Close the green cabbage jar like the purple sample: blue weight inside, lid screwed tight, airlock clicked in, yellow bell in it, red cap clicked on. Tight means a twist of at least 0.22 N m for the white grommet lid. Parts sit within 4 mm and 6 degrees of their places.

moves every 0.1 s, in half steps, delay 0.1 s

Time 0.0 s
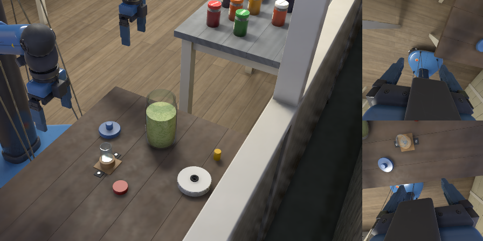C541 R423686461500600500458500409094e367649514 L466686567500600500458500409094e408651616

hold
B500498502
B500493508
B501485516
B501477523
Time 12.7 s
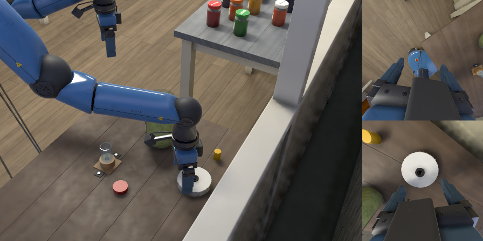C541 R509720442500600500521500402093e432639443 L447686549500600500530500405094e371651547

hold
R500500500
R498508500
R498516500
R498524500
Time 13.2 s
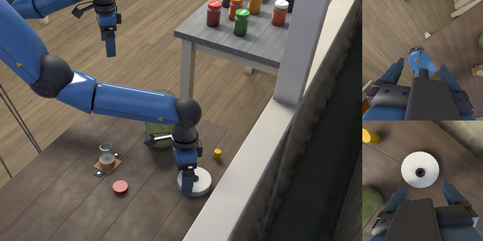C541 R509722442500600500521500402093e432639443 L447686550500600500530500405094e371651547

R500530500
R504526502
R510516503
R514506502
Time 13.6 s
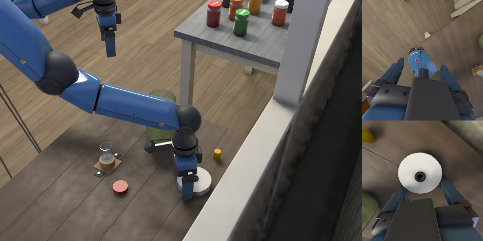C541 R509727442500600500521500402093e435637443 L447686549500600500530500405094e371651547

R512502503
hold
hold
R500498500500500500490
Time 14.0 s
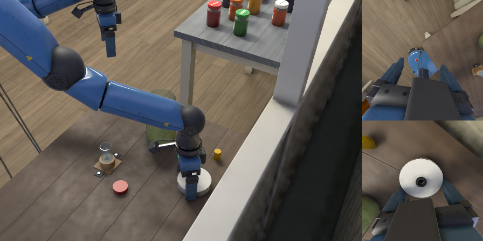C541 R511728443500600500521500402093e439634443 L447686550500600500530500405094e371651547

hold
hold
hold
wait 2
R500474500500490500500 L508510485501506494500
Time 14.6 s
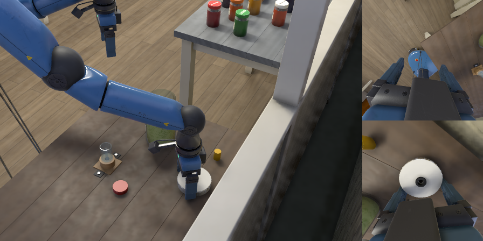C541 R511728443500600500521500402090e440634443 L447686550500600500530500405094e371651547

R500446500500474500500 L519524468502514486500
R500422504500450500500 L524532459504518479500
R501408508500428500500 L525532455505522475500
R501408512500418500500 L527530455505524473500
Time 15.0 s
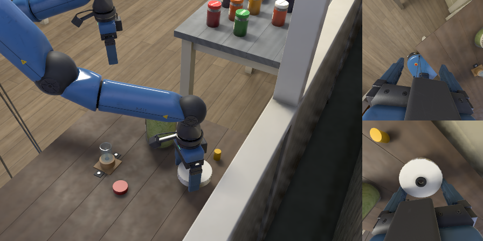C541 R512715443500600500548500412090e433639444 L452691542512599502519500402094e366652546

R504414516498414502500 L528530457503524474500
R506420521498414502500 L528530457501524474500
R507424527500414502500 L528528459499524474500
R506428534500414500500 L526526459499524472500
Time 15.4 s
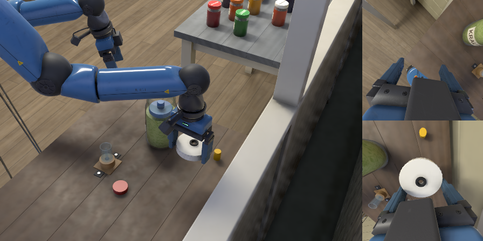C541 R513696447500600500591500460090e433638446 L458698533531595500501500400094e360652545

R504432540500412500500 L526526457497524472500
R501440546500414500500 L526524459495524474500
R500446552500414500500 L524524459495524474500
R497456563500414502500 L524524457495524472500
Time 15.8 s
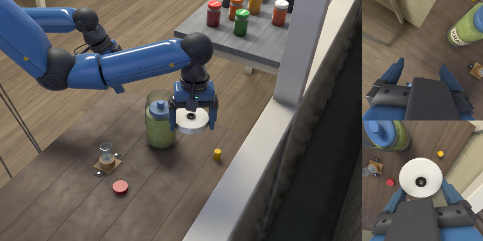C541 R513682457500600500597500525090e435637450 L463704523548587491482500402094e356653546

R489466570500414502500 L525524455493524473500
R478480573500414500500 L525524455491524475500
R468492574500414500500 L523524453489524475500
R456506573500414500500 L525524451489524475500
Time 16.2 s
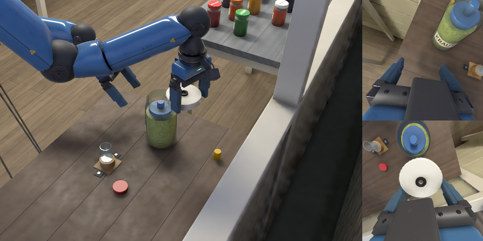C541 R510675472500600499560500580090e434637456 L469710513561575476464500407094e356653546

R449520570502418502500 L527524451489524475500
R453528553502432502500 L527524451487522477500
R466530536500450500500 L527524451488520479500
R482520518500474500500 L526516461490516485500
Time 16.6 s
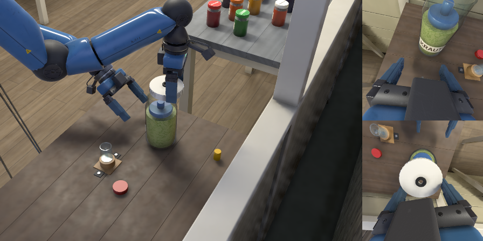C541 R500680486500600500507500600090e426641460 L475716502568561459448500414094e363652544

R494506505 L521510474493512491500
L513504487495506494500
hold
hold
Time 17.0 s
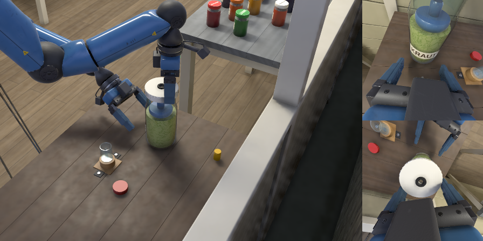C541 R498682487500600500500500600090e426641460 L478718497569554452442500418094e368651543

hold
hold
hold
R500512500 L509500493
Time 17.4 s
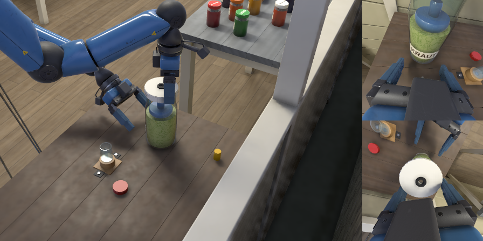C541 R498682487500600500501500600090e426641460 L478718497569554452442500418094e368651543

R500524500 L521498486502500500500
R500528500 L530498479
R500526500 L532500476
R498522500 L530500479
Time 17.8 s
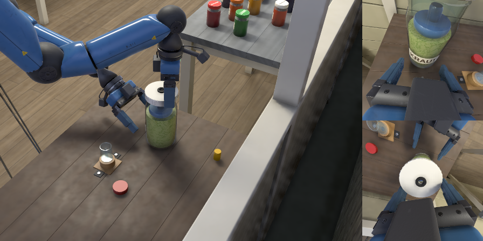C541 R498687487500600500501500600090e425642459 L483718493569554452442501418094e375650540

R500514500 L526500481
R500506500 L519498486
L511498493
hold
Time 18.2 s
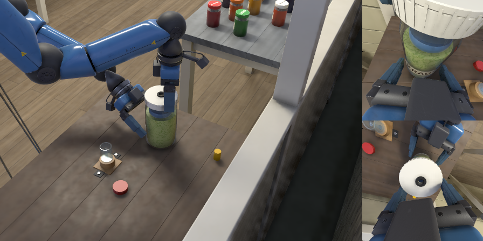C541 R498689487500600500501500600090e425642459 L488717490569554452442501418094e381648538

hold
L500500500500500500488
hold
hold
hold
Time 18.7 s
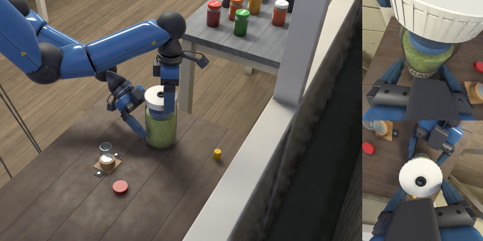C541 R498689487500600500501500600090e425642459 L489717490569555452442501418094e381648538

hold
hold
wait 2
R500504496500520500500
R499504492500544500500
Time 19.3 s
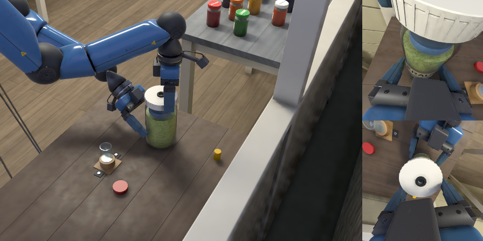C541 R498689487500600500503500600089e424642459 L489717490569555452443501418090e381648538

R497504488500568500500
R494504485500586500500
R490504485500594500500
R486504485500596500500
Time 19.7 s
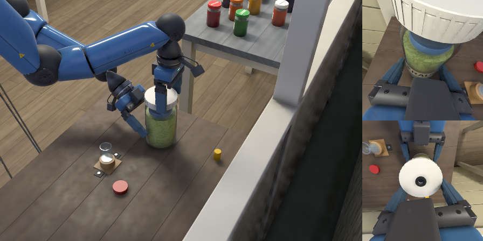C541 R497689484500600500555500584089e423643458 L489717490569555452443501418090e381648538

R485504490500598500500
R483504492500598500500
R481504496500596500500
R482504500500596500500
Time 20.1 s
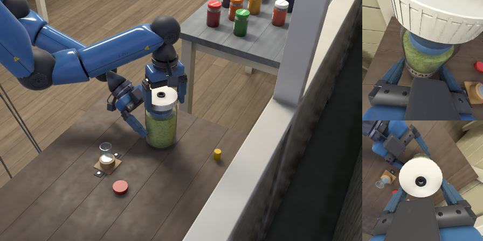C541 R494689481500600500597500525089e419645456 L489717490569555452443501418090e381648538

R482504504500596500500
R483504506500598500500
R483504510500598500500
R485504514500596500500
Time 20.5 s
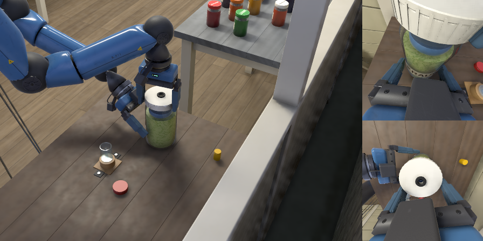C541 R489689482500600500589500454089e416646455 L489717490569555452443501418090e381648538

R488504515500596500500
R492504517500596500500
R494504519500598500500
R498504520500598500500
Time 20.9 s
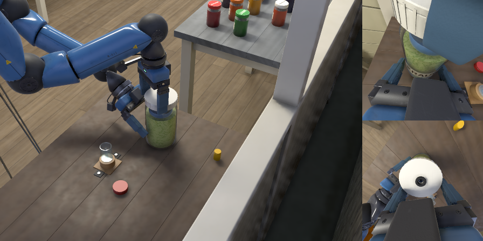C541 R487690485500600500535500406089e414647456 L489717490569554452443501418090e381648538

R502504520500596500500
R506504519500596500500
R510504519500596500500
R512504517500596500500
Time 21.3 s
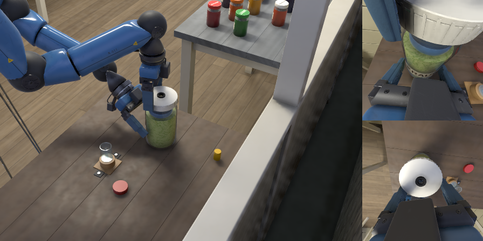C541 R487690489500600500463500407089e416646458 L489717490569554452443500418090e381648538

R514504515500596500500
R517504512500596500500
R519504508500596500500
R521504506500596500500
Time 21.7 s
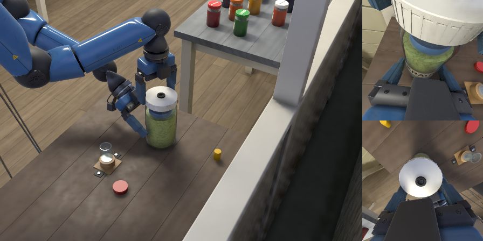C541 R489690492500600500415500448089e418645460 L489717490569555452443501418090e381648538

R520504502500596500500
R520504498500596500500
R519504494500596500500
R519504492500592500500
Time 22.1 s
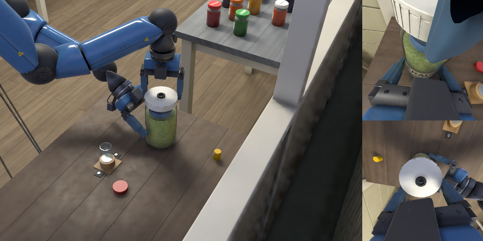C541 R493690493500600500402500519089e422643461 L489717490569555452443501418090e381648538

R515504492500576500500
R509504493502556500500
R506504495502530500500
R502504498500510500500
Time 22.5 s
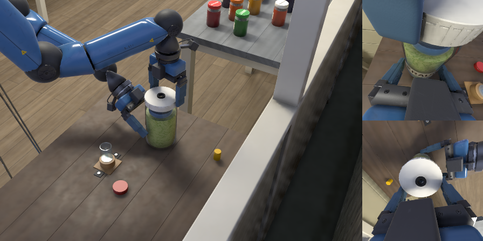C541 R497690491500600500429500571089e424642461 L489717490569555452443501418090e381648538

hold
hold
R500504500500500500510
hold
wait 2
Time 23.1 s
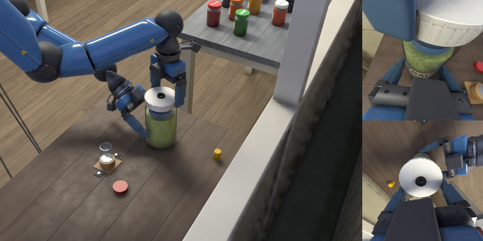C541 R497690491500600500431500572094e424642461 L489717490569554452443501418090e381648538

hold
hold
R500498502500490500500
R499496510500470500500
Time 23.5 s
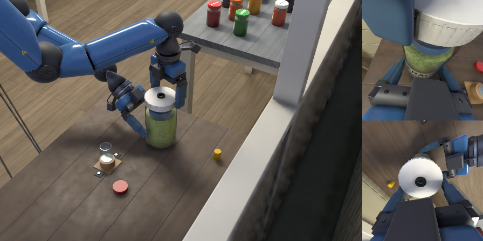C541 R497691491500600500430500571094e424642461 L489717490569554452443501418090e381648538

R496496515500448500500
R487498511500426500500
R481500508500414500500
R476500505500410500500
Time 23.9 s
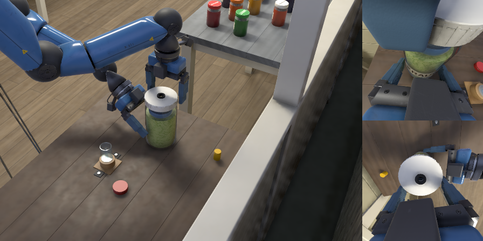C541 R495690494500600500406500533094e422642461 L489717490569554452443501418090e381648538

R478500500500408500500
R477500496500408500500
R479500494500410500500
R479502490500410500500
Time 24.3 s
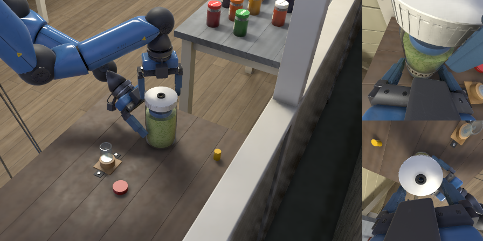C541 R490690494500600500407500464094e418645460 L489717490569554452443501418090e381648538

R482500486500410500500
R486500481500410500500
R490500481500408500500
R492500479498408502500
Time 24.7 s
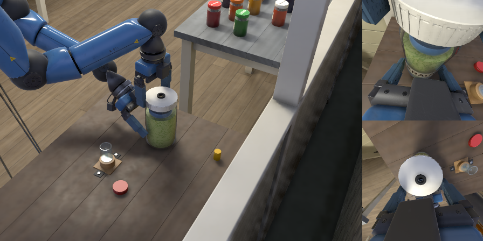C541 R486690491501600501452501412094e414647458 L489717490569554452443501418090e381648538

R494500479498410500500
R498500478500410500500
R506500481500420500500
R517500490500438500500
